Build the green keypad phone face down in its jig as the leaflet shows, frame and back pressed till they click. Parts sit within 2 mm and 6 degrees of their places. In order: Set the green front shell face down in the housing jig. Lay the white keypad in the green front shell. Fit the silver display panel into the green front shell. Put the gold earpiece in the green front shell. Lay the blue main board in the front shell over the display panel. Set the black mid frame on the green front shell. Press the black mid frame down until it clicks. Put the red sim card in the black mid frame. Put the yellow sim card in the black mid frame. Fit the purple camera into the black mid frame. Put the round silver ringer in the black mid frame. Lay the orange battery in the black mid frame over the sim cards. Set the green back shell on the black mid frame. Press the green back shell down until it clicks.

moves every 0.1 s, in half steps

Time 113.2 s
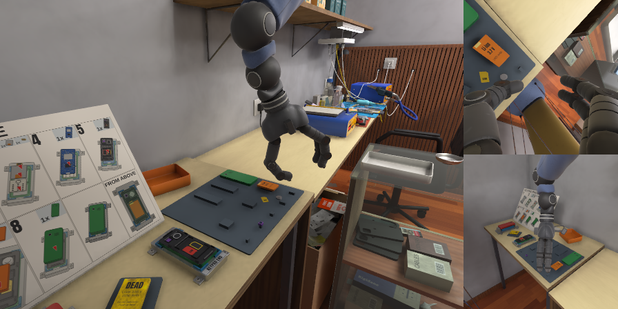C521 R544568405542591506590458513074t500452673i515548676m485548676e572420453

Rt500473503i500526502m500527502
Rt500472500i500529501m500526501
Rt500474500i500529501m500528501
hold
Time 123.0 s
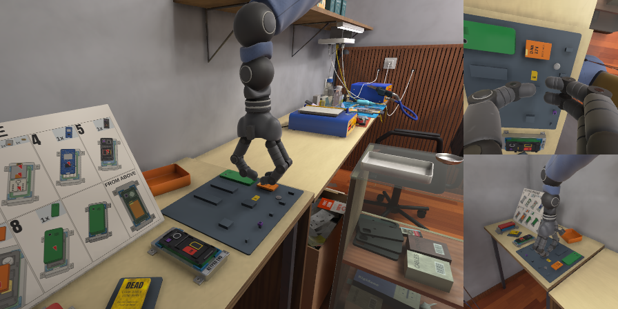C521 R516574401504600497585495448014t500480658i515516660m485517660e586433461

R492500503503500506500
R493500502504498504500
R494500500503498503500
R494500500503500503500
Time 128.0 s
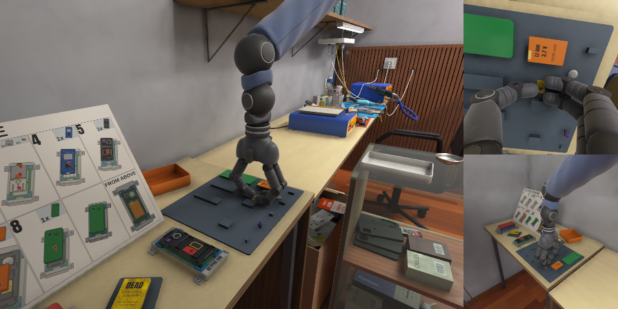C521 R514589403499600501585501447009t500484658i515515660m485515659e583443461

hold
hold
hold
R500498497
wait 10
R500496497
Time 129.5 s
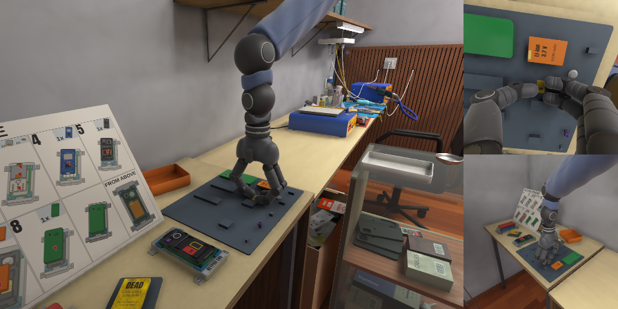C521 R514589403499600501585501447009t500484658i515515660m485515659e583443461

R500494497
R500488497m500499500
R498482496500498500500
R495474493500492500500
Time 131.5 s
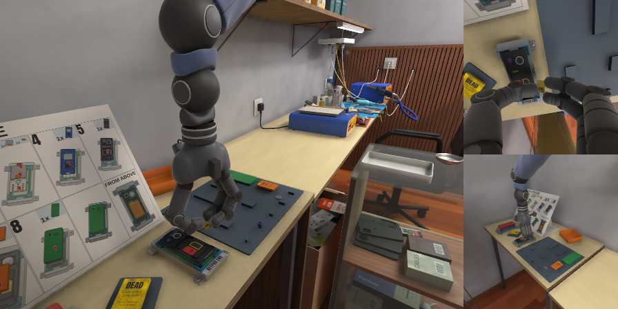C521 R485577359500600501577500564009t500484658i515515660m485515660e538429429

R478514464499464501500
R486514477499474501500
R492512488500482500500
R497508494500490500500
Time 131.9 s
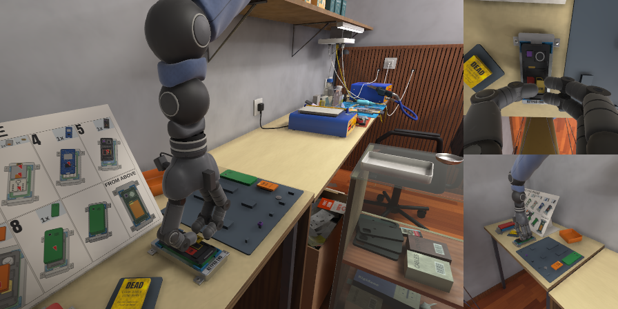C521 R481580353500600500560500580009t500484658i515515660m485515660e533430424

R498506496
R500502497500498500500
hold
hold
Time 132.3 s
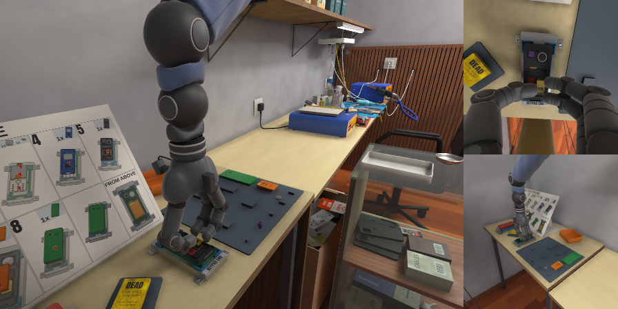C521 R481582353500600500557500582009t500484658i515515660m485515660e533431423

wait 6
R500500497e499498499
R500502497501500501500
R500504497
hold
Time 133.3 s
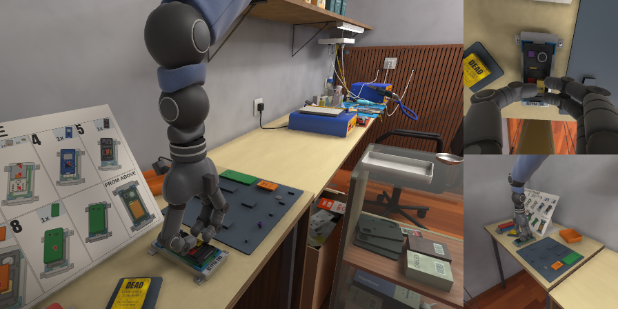C521 R481582353499600501557500582009t500484658i515515660m485515660e532430423

R501502499
R501502499
hold
hold
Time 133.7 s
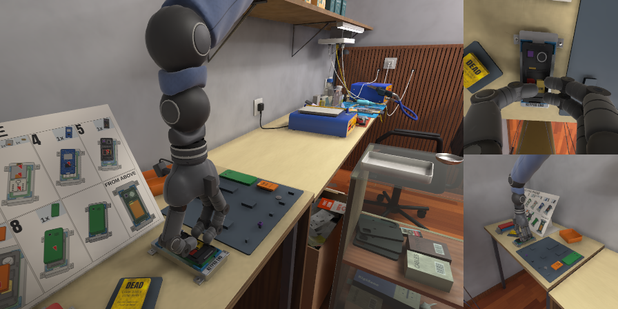C521 R481583353499600501557500582009t500484658i515515660m485515660e532431423

hold
hold
hold
hold
hold
R498498496
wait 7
R499500499
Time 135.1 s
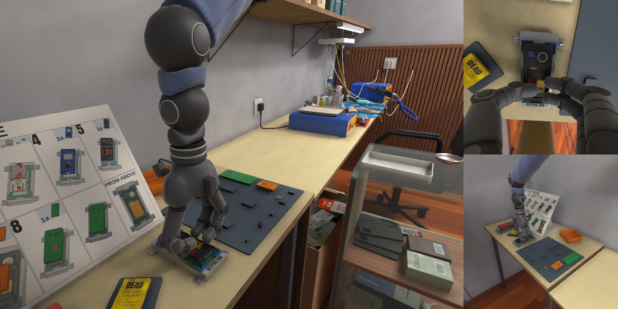C521 R481583353499600501557500582009t500484658i515515660m485515660e532431423

hold
hold
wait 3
Rt500500501
Rt500500501i500499500
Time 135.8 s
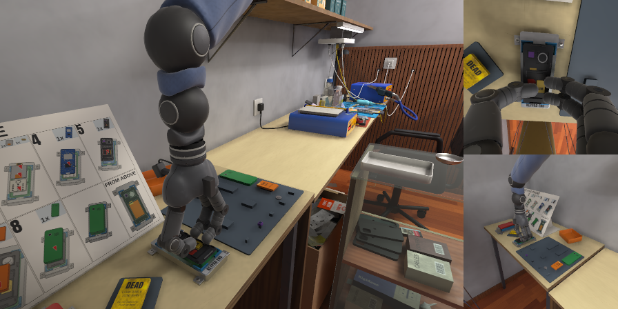C521 R481583353499600501557500582009t500484658i515515659m485515659e532431423

Rt500499500i500501500m500501500
hold
hold
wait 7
R501496499t500504501i500497501m500497501
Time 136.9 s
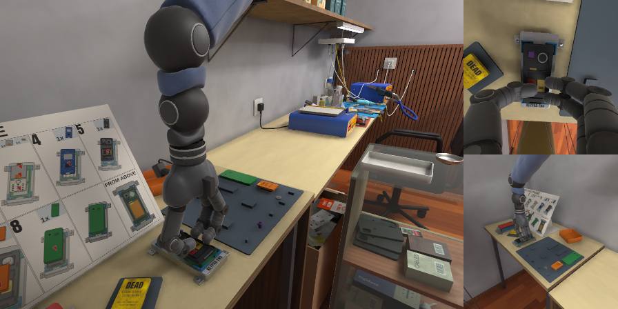C521 R481583353499600501557500582010t500483658i515516660m485515659e532431423

R503496500t500505501i500496501m500496501
R503498503t500505500i500495500m500496500
R503500503t500504500i500495500m500495500
R503498503t500504500i500495500m500495500
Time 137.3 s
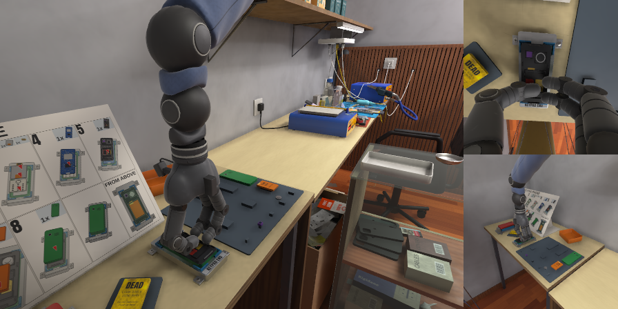C521 R481583354499600501557500582001t500488659i515511660m485512660e533431423

R503498503t500500499i500499500m500499500
R503498503t500502498i500498499m500498499
R501498501t500504497i500496498m500497498
R501498501t500505498i500496498m500496498
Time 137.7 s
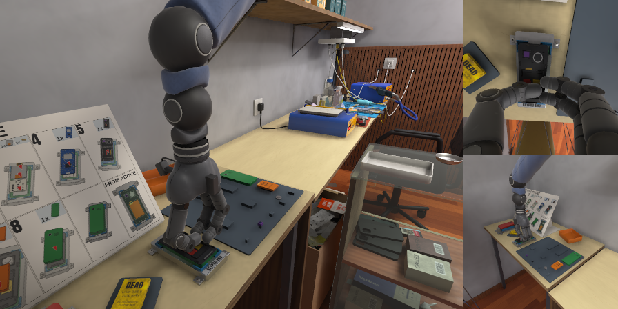C521 R482583355499600501557500582000t500491657i515507659m485508659e533431424

R500500500
R500502497t500501500i500499500m500499500
R500502497t500499501i500500501m500500501
R500502497
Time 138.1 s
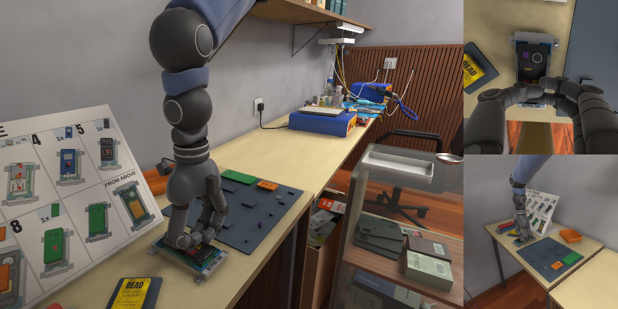C521 R482583355499600501557500582000t500493657i515506659m485507659e533431424

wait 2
R500504497
hold
R501502496
R503502494
hold
R503502494
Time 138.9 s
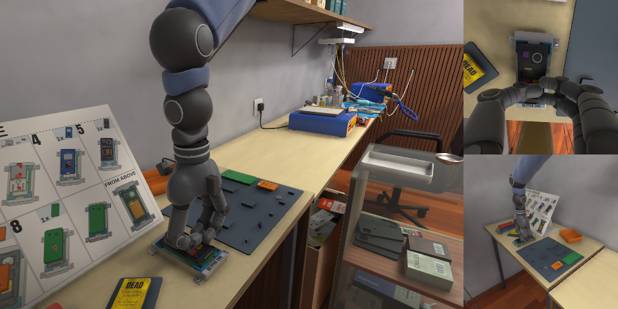C521 R482583355499600501557500582000t500492658i515506659m485506659e533431424

hold
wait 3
R501496496
R501490496
hold
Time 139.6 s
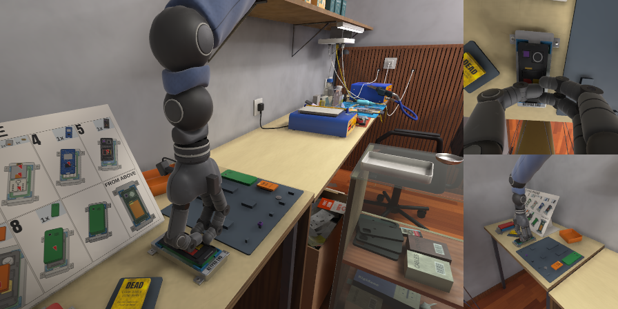C521 R482583354499600501557500582000t500492658i515507660m485507660e533431424

Rt500501499i500499499m500499499
Rt500499500i500501499m500501499
R500498497t500494501i500506500m500506500
Rt500490501i500510500m500509500
Rm500508501
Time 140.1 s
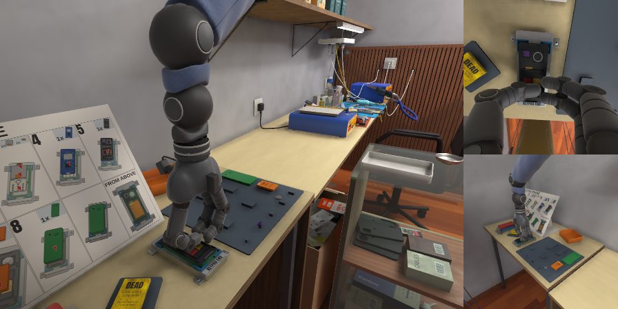C521 R482582354499600501557500582000t500489658i515510660m485510659e534431424

hold
hold
hold
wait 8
R500490497
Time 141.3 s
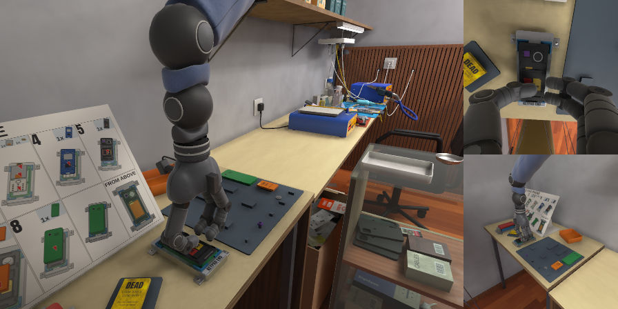C521 R482582354499600501557500582012t500482658i515516660m485516660e534431424

R504482498502500504500t500501500
R514472502503502511500i500499500
R530466508502504518500
R553470521504506525500
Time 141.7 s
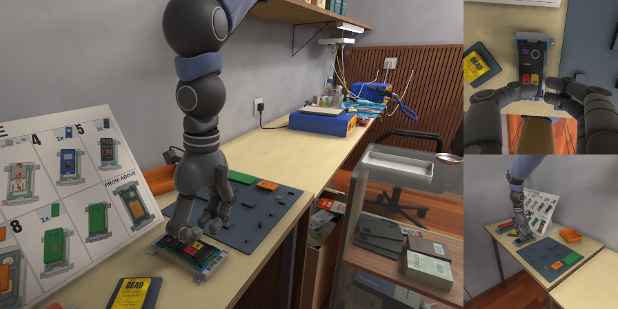C521 R485577355492600502558503581011t500483658i515516660m485516660e538427428

R578482533504508528500e568486562
R593494538504510525500
R596498540504512517500
R590506538502512504500
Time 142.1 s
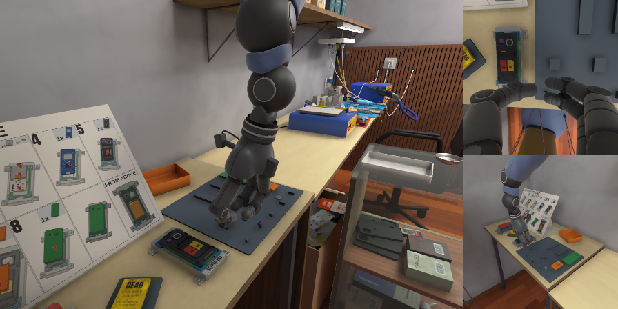C521 R502575364475597506562511577011t500483658i515516660m485516660e552425440

R578514533498510493500e546508533
R554526524495510482500e525512517
R530534514493510475500
R510530507493508472500
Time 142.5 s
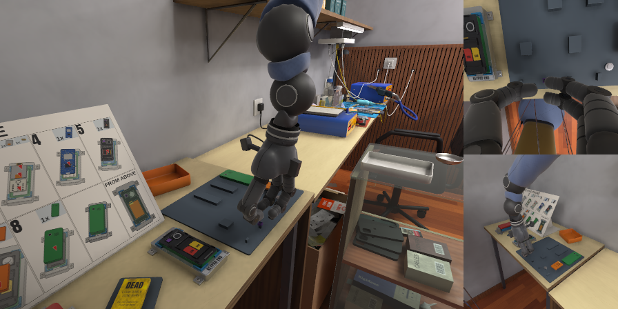C521 R515580369485599505569507572011t500483658i515516660m485516660e558427445

R501522501493506475500
R499512499495504482500
R500506497498502490500
R500502497
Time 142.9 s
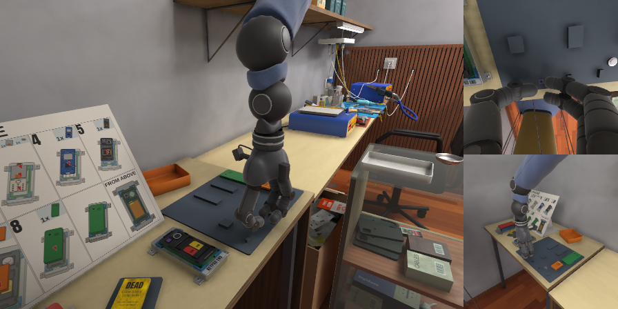C521 R515584370498600501572501570011t500483658i515516660m485516660e556430444

hold
hold
hold
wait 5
R500500497499498499500
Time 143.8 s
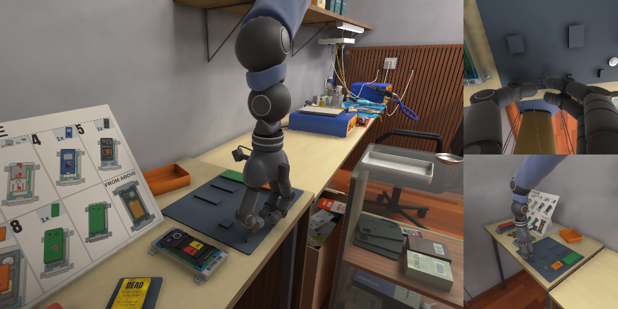C521 R515584370499600501572500570011t500483658i515516660m485516660e555430444

R501504499
R500506500e512516514
R499506499e515530516
R500504497500500500500e516536515
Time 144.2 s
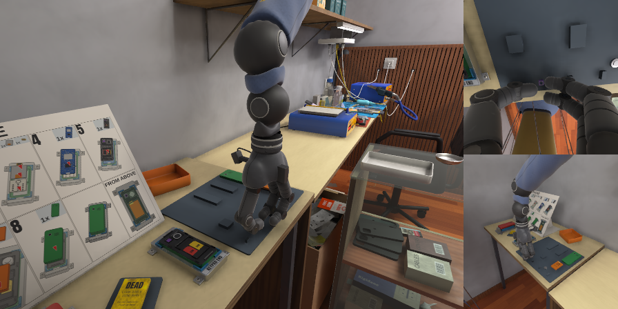C521 R515586370499600500571500570011t500483658i515516660m485516660e557433445

Re518528516
hold
R499498499
hold
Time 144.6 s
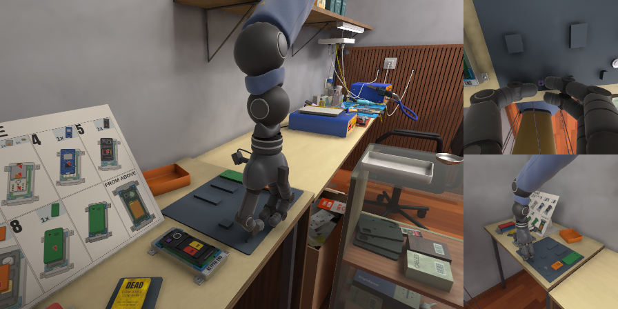C521 R515586370499600500571500570011t500483658i515516660m485516660e558436447

hold
Rt500504500i500496500m500496500
Rt500505500m500495500
Ri500496500m500495500
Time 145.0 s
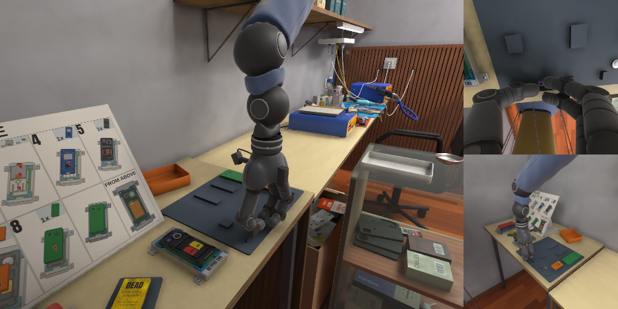C521 R515586370499600500571500570004t500487658i515512660m485512660e558436447

Rt500504500i500496500m500495500
Rt500501500i500496500m500495500
Rt500500499i500499499m500500499
Rt500501498i500498498m500500499
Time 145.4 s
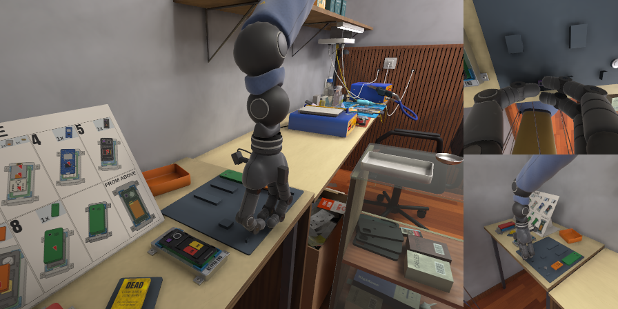C521 R515586370499600500571500570001t500487659i515511660m485509660e558436447

Rm500501499
Rt500503499i500497499m500499500
hold
hold
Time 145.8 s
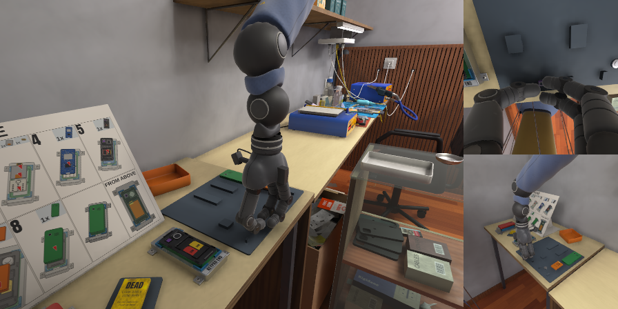C521 R515586370499600500571500570000t500488658i515512660m485509659e558436447

R500492497
R500484497
R498470496
R490458493
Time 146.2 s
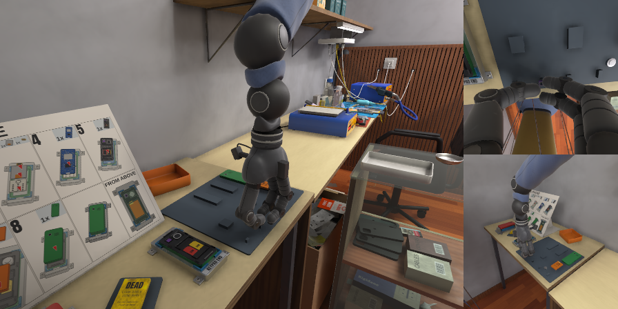C521 R515582370499600500571501570000t500488658i515512661m485508659e559434447

R468454487
R447458481
R426468474
R415480472
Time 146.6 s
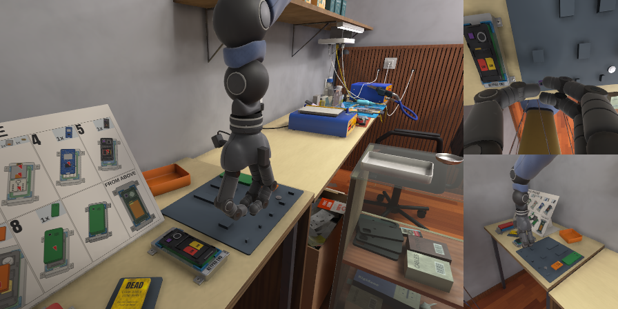C521 R503575366499600500571500570000t500488658i515512661m485508659e554429442

R408488471e447498457
R411494471e447504455
R409498469e445504450
R411500471e450514454
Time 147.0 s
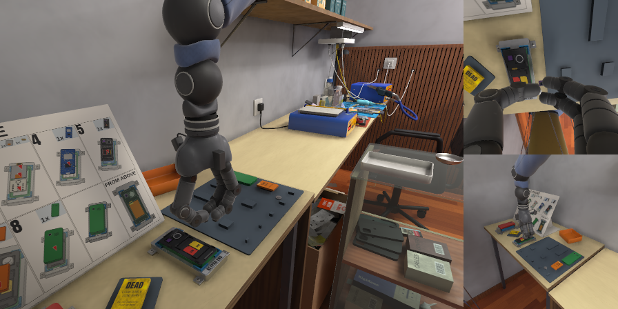C521 R484574360500600500571500570000t500488658i515512661m485508659e542429432

R415502472e451516453
R426510474e458518460
R445520480501500501500e466524466
R461522486
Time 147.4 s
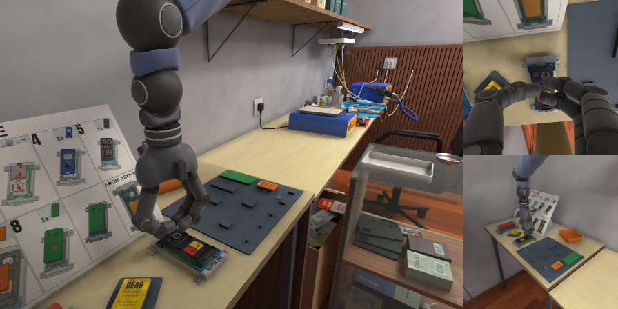C521 R470577356500600501571499570000t500488658i515512661m485508659e533432423

R480522493
R493518496
R500512497
R501504499
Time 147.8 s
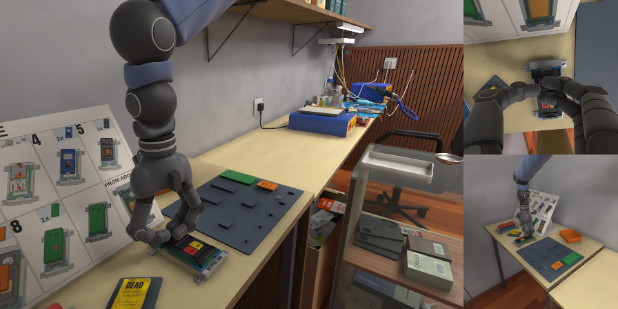C521 R468581355500600501571500570000t500488658i515512661m485508659e531435421

hold
hold
R500498497
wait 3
Rt500501500i500496498
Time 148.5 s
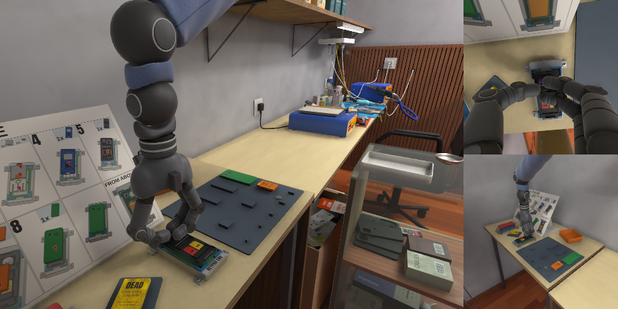C521 R468581355499600501571500570000t500488658i515512661m485508659e531435422

hold
hold
R499500499
R499502499500502500500t500503499i500496498m500499500
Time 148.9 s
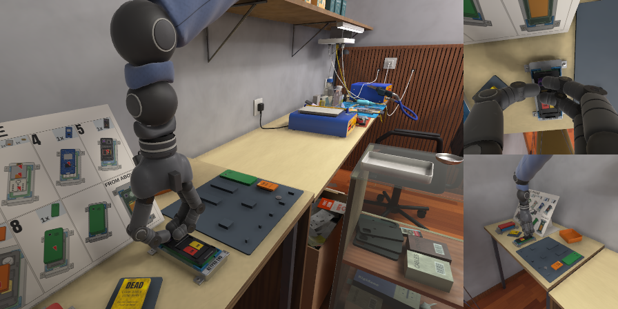C521 R468581355499600501571500570000t500487659i515511660m485508659e531435422

R499506499500504500500
R499506499500506500500
R499504499
R500502497500502500500
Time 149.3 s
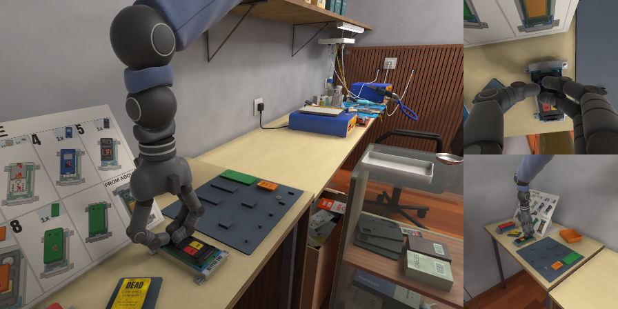C521 R467582356499600501573500568000t500487660i515511660m485507659e531437422

hold
R501500499
hold
Ri500497499
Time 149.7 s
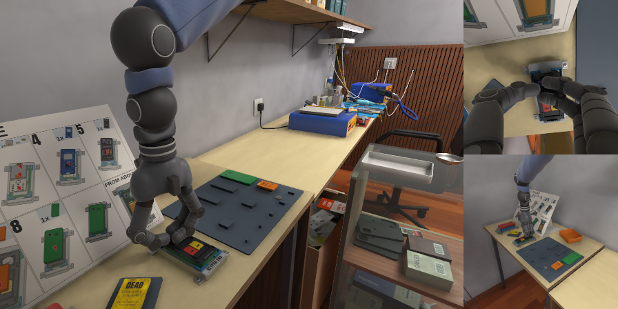C521 R468583356499600501573500568000t500487660i515511660m485507659e531437422

Rt500501500i500499500
Rt500499500i500501500m500501500
Rt500497500i500502500m500503500
Rt500496500i500504500m500504500
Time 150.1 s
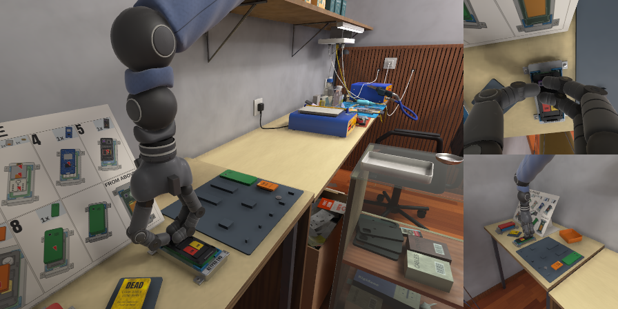C521 R468583356499600501573500568001t500487659i515512661m485508659e531437422

Rt500496500i500502500
hold
Rt500498501
Rm500502500
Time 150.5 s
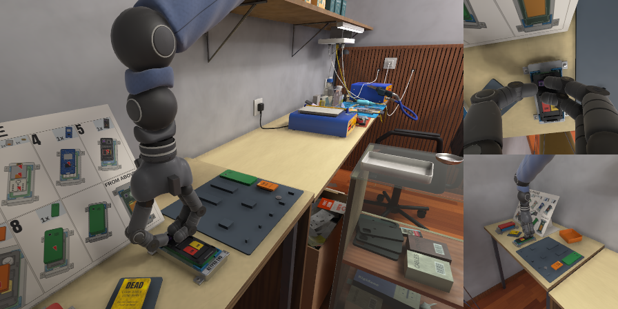C521 R468583356499600501573500568008t500483660i515514661m485512659e531437422

Rt500501500
Rt500501499m500502501
hold
Rt500501499
Rm500501500
R500492497
R501484499500500503500t500496500i500504500m500504500
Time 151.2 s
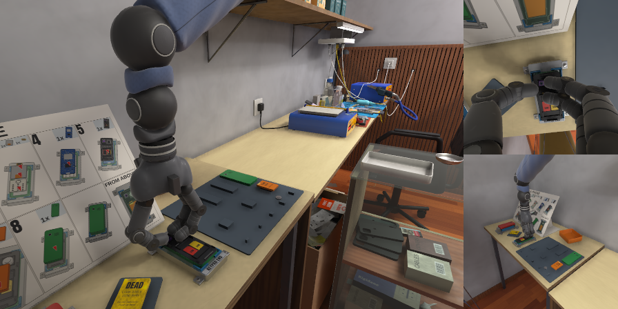C521 R468582356499600501573500568008t500484659i515514661m485514660e531437422

R512472505500502508500t500495500i500505499m500505500
R526466516504502514500
R548470530505502521500
R566480541506502527500
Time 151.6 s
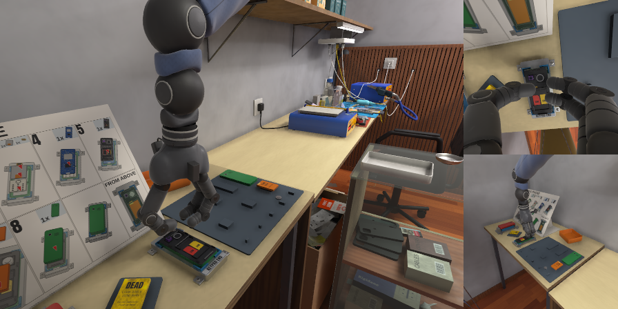C521 R474576360487599503574507567017t500479659i515519660m485519660e538432429

R580488548507504531500
R586492554510504531500e584492571
R588496555510504528500e581494562
R585496552511506524500e579502558
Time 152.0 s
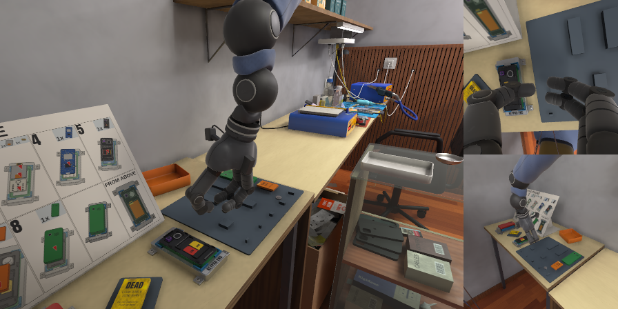C521 R491575372467594510573519566017t500479659i515519660m485519660e555430443

R586498554512506516500e576508553
R583500554510506509500e572504546
R582502555508506500500e578522548
R579502555505506491500e586532551
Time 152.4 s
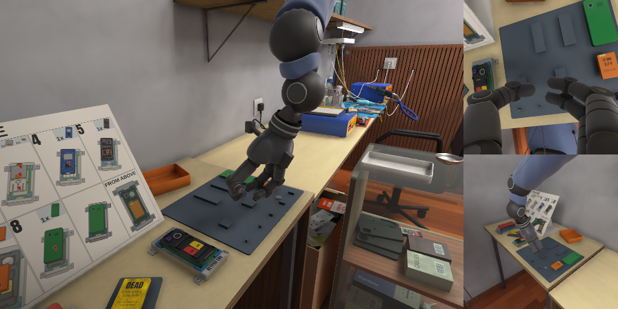C521 R509575385463591517575519564017t500479659i515519660m485519660e570432454

R579506555502506483500
R578508557497506476500
R571512550491506471500e571498529
R557518544488508468500e572526530
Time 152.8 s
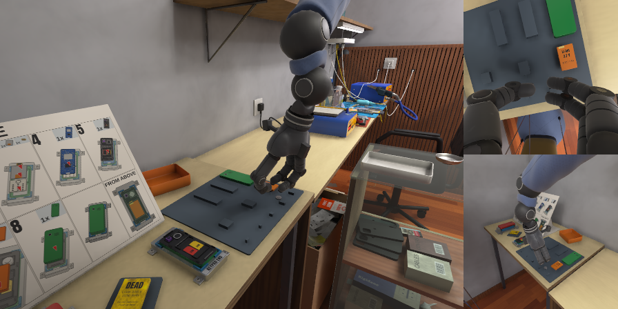C521 R525578396479597515580508560017t500479659i515519660m485519660e586433461

R541530532487506467500e548538522
R524536521486504468500
R506530508487502475500
R500520500491502481500
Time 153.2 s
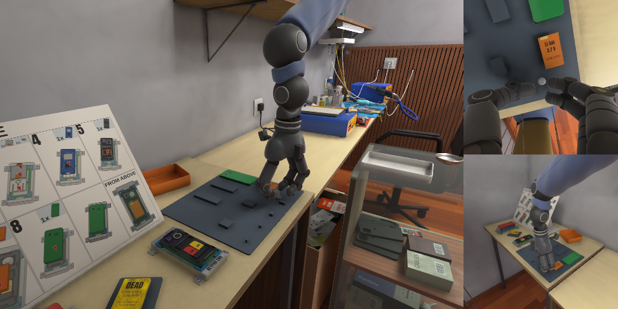C521 R530584400497600507582498558017t500479659i515519660m485519660e591440464

R500510497492502488500
R500506497
R501502499500500497500
hold
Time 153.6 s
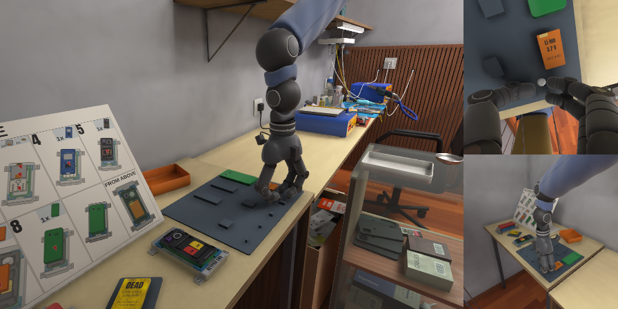C521 R530586400503600503582495557017t500479659i515519660m485519660e590441463

R497496497500500500500
hold
R500498497
hold
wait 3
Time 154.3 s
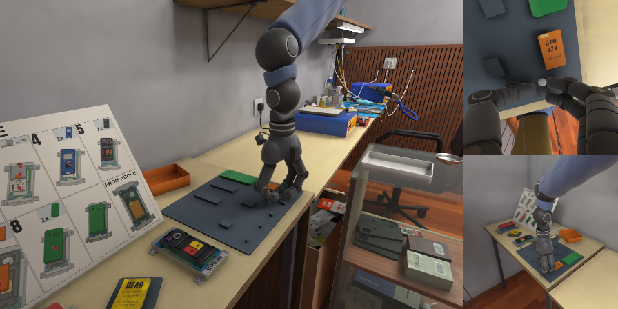C521 R530586400503600503582496557017t500479659i515519660m485519660e589441463

R501502499
R504504498
R504508498
R503508497
